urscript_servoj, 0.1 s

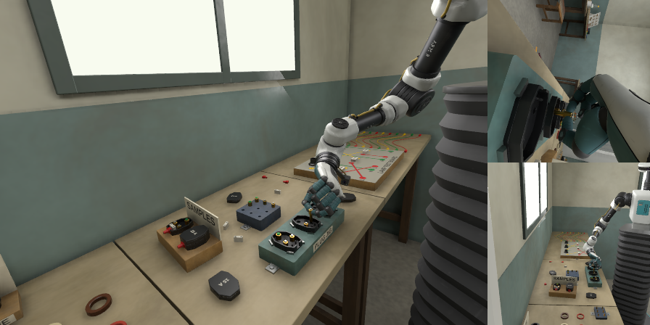R joints -24 34 108 93 -38 -135, 367 -242 68, 82 8 -57, -3 99 10, 0, tips 18 35 106, 19 56 108, 6 43 68, -10 42 60, -21 40 54. Torso joints 455. Base. Camera 639 215 375, -25 -92 -30, -95 28 -9
servoj([-0.4117, 0.5951, 1.8889, 1.6305, -0.6569, -2.3623])
rq_move(254)
set_thumb([0.018, 0.035, 0.106])
set_index([0.019, 0.056, 0.108])
set_middle([0.006, 0.043, 0.068])
set_ring([-0.010, 0.042, 0.060])
set_little([-0.021, 0.040, 0.054])
set_torso([0.455])
set_base([0.000, 0.000, 0.0000])

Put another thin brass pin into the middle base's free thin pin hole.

servoj([-0.4023, 0.5795, 1.8624, 1.6406, -0.6676, -2.3910])
set_thumb([0.018, 0.037, 0.105])
set_index([0.020, 0.054, 0.107])
set_middle([0.006, 0.044, 0.067])
set_little([-0.021, 0.041, 0.054])
set_base([0.000, 0.000, 0.0001])
